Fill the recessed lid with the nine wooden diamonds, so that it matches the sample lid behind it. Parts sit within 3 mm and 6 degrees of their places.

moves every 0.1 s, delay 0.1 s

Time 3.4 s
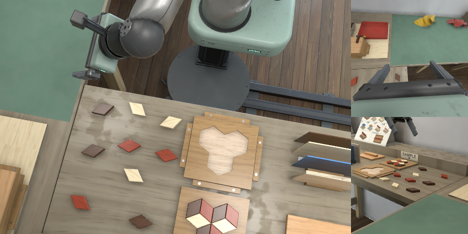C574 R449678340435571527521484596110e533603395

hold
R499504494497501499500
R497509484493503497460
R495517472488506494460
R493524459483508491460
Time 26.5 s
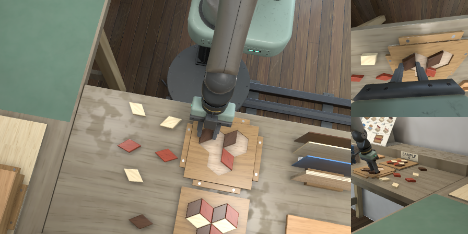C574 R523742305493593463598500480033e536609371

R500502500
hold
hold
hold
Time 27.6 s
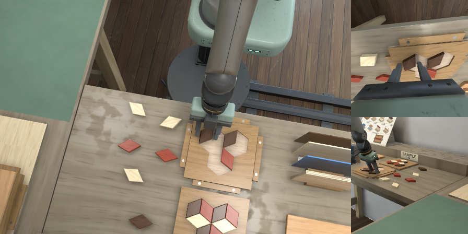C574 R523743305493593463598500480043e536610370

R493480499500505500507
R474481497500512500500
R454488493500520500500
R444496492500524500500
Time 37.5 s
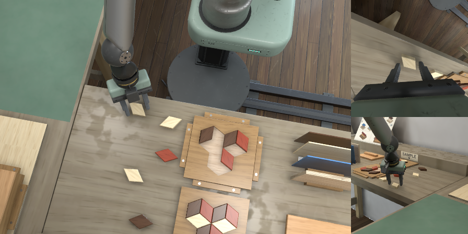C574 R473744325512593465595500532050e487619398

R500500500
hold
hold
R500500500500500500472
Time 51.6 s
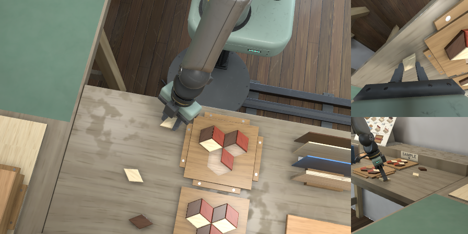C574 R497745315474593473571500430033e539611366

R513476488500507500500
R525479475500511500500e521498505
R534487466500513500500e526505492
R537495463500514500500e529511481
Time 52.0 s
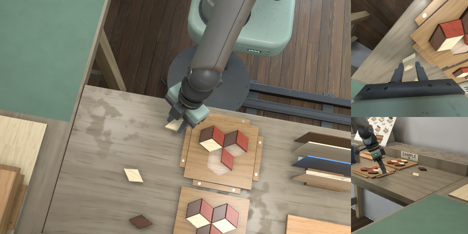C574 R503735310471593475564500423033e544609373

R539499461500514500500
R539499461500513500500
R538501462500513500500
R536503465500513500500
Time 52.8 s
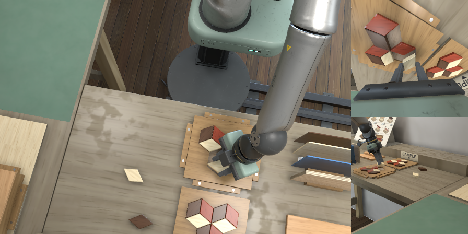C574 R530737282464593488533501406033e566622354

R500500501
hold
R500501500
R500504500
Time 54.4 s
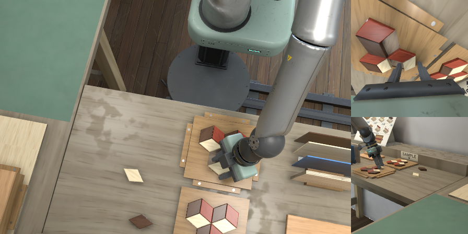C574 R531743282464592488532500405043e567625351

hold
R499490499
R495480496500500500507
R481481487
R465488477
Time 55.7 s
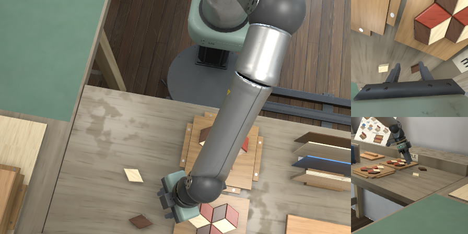C574 R491736255462592487534501406050e544636334

R469506479499499501500
R481509487
R492506494
hold
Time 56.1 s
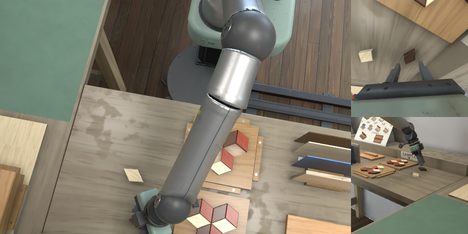C574 R476739246461591486534500406050e535645327

R500500500
hold
R500501500
R501505501
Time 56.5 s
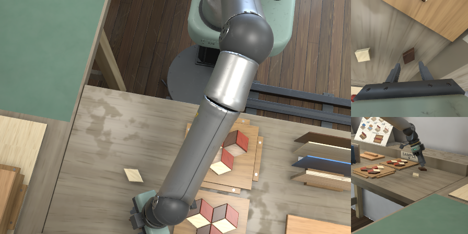C574 R476739246461591486534500406050e534645327

R501509501500499501500
R501510500
R501508500
R500505500
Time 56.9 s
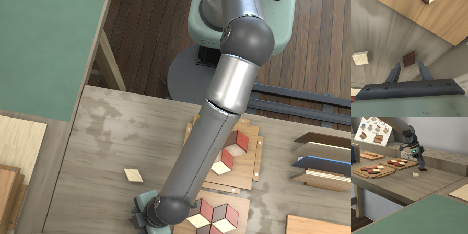C574 R476743246460591486535500406050e535647326

R500503500
hold
hold
hold
R500500501500500500472
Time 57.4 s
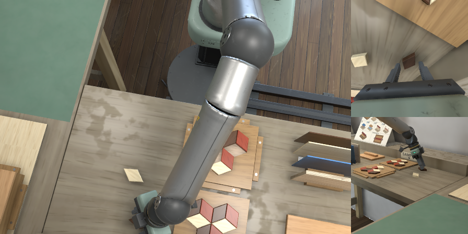C574 R476744246460591485535500406050e535647326

hold
R500500500
hold
hold
hold
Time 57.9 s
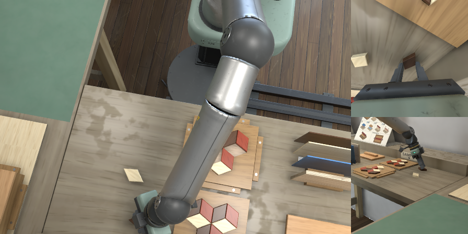C574 R476744246460591485535500406033e535647326

R500489500500498500500
R504478503500496500500
R517475514500489499500
R532480526500480500500
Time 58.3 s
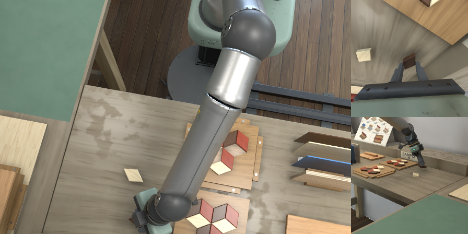C574 R478738247461591483540500408033e535644328

R542488534500476500500
R546496537500476500500
R547499538501476500500
R548499539501476500500
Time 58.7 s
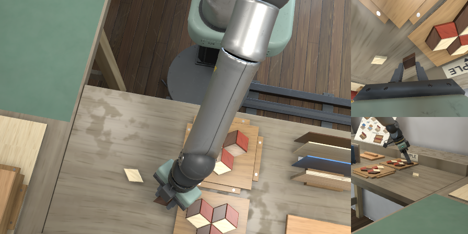C574 R496734262469590470569500428033e540626343

R547499538501476499500
R547500538500476499500
R546500539500476500500
R543503536501477500500
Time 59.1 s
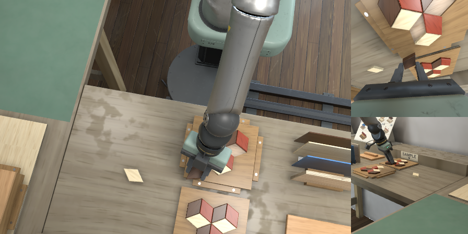C574 R517733279482590461591500458033e541615360

R531510525501483499500
R516514513500489499500
R507511504500494500500
hold
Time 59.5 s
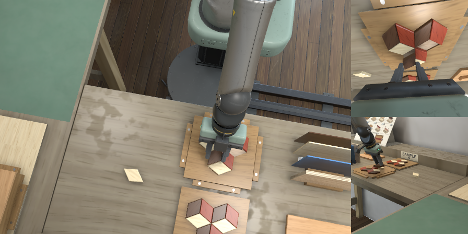C574 R529737289492591458598500480033e540611367

hold
R499500500
hold
hold
R499503501
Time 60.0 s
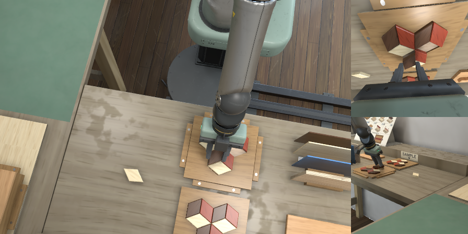C574 R529738289492591458598500481033e540611366

R499507501
R500507501
R500505500500501500500
R499504500
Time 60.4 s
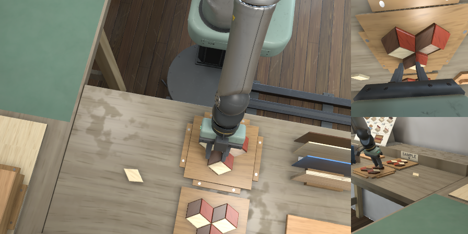C574 R529740289492591458598500481033e540612364

R500503500
hold
hold
R500501500
hold
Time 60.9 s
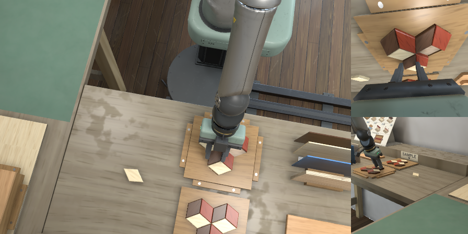C574 R529741289491591458598500480033e541613363

R500500500500500500510
hold
hold
hold
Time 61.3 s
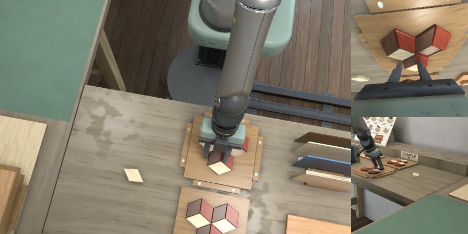C574 R529741289491591458598500480043e541613363

hold
hold
R499491500500499500500
R496482499500498500507
R486483497500495500500
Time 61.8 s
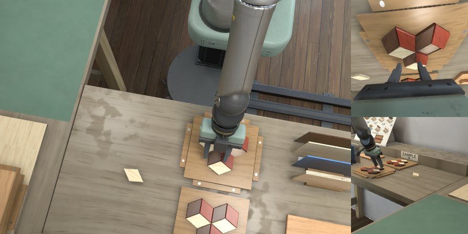C574 R528738289492591458598500481043e540612365

R477489494501492500500
R470493493501490499500e462502505
R465496491500488499500e460506502
R459499490500487500500e456509500
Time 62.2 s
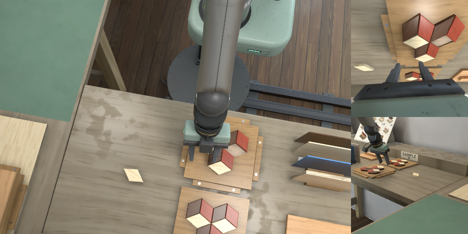C574 R518734286498591459600500494050e527611369

R453501489501485500500e451513501
R450502489501484500500
R448502488500484500500
R448501488500485500500
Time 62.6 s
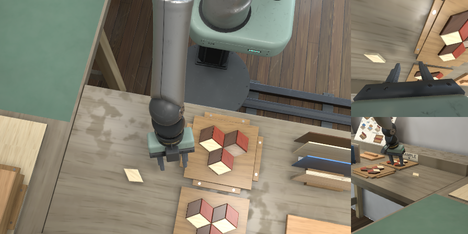C574 R497734282507591460599500517050e507617369

R450502489500485500500
R453504489500485500500
R464509492500488501500
R480514496500492501500
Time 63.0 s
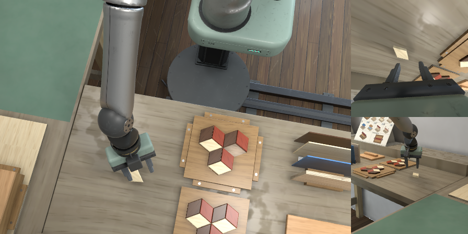C574 R475735277516592463592500538050e487628370

R493511498
R498505499500499500500
hold
hold
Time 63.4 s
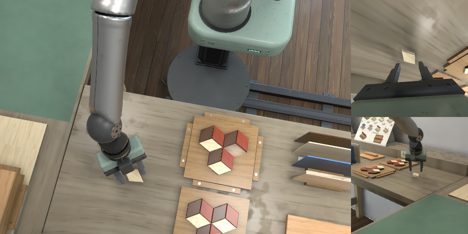C574 R472739276518592464590500544050e481633369

R500504500
R500509500
R500510500
R501508500
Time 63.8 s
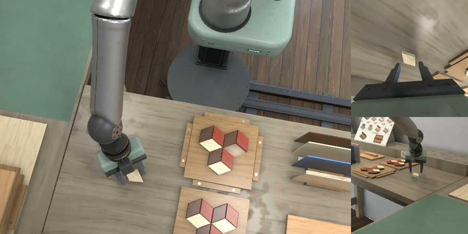C574 R472742276517592464590500543050e481634368

R501506500
R500504500
hold
hold
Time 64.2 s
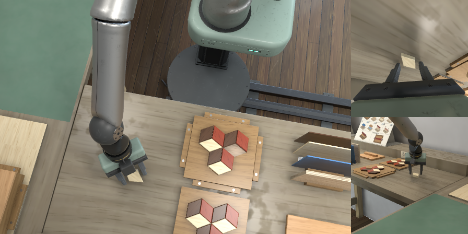C574 R472744276517592464590500543050e480635367

hold
R500500500500500500472
hold
hold
hold
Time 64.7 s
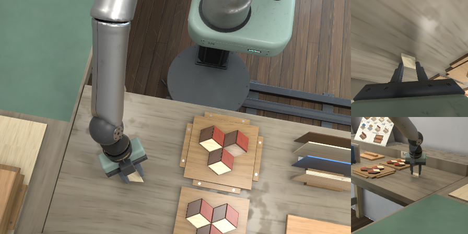C574 R472744276517592464590500543033e480635367

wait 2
R500490500
R504480501500499500500
R519476505500496500500
R535478509500494500500
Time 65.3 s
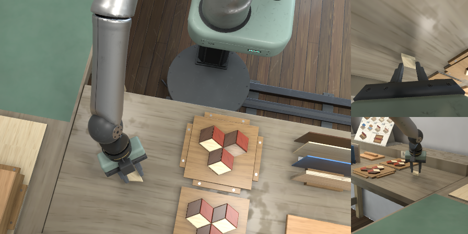C574 R473740276518592464590500544033e481633369

R547487512500492500500
R553495513500491500500
R555499513500492500500
R555499514500492500500
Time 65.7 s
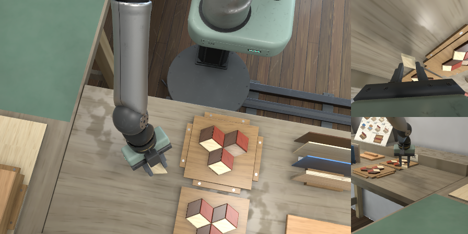C574 R492734281521592466584501554033e489625372

R555499514501491499500
R555500514501491499500
R555499514500492500500
R555499514500492500500
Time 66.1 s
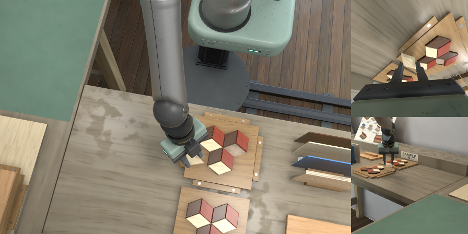C574 R516733287526592469577500564033e498619373

R554501514500492500500
R549503513500492499500
R534509509500494499500
R517514504500496500500
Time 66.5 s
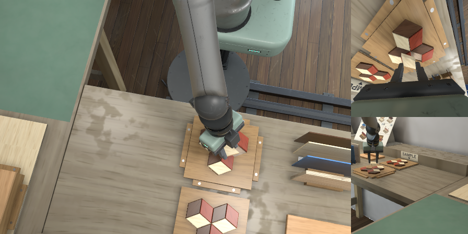C574 R540734293529592472569500573033e506616371

R506510501
R501503501
hold
hold
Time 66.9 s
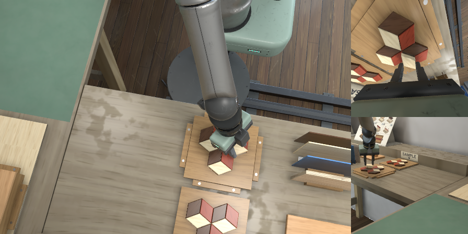C574 R544738294530592473566500575033e507617368

R500503500
R500507500500499500500
R500507500
R499505500
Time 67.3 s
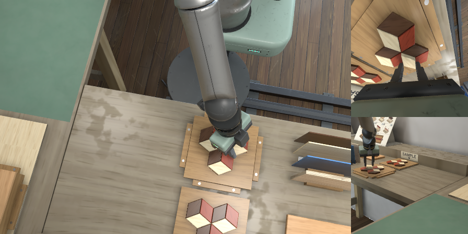C574 R544740294530592474565500576033e506618367

R500504501
R500504500
hold
hold
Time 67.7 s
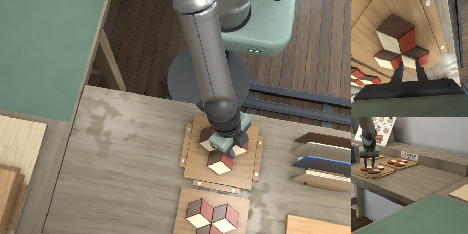C574 R544741294530592474565500576033e506619365

hold
R500500500500500500510
hold
hold
hold
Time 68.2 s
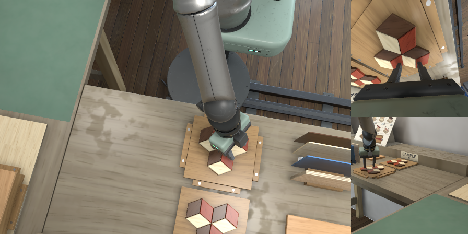C574 R544741294530592474565500576043e506619365

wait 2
R500491500500500500537
R500481501
R496469504
R491460507
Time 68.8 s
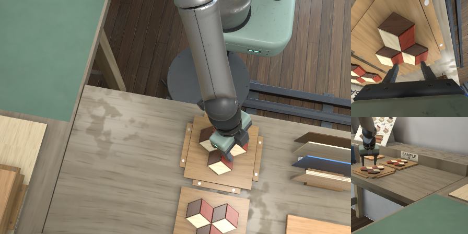C574 R544737294530592474565500576076e507617368

R486459512
R483463514
R485472513
R489481509
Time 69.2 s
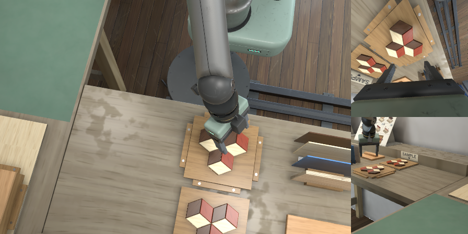C574 R539720299530592474566501576080e511610384

R494491504
hold
hold
hold
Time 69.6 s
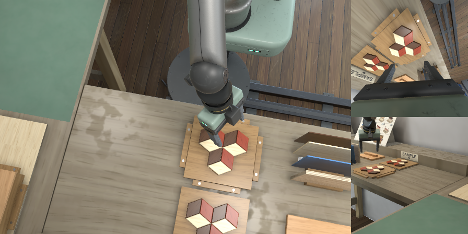C574 R536715301530592474565500576080e514608390

hold
hold
hold
hold
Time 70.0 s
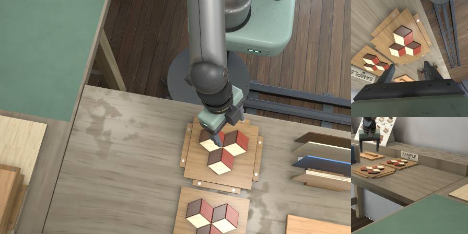C574 R536715301530592474565500576080e514608390

hold
hold
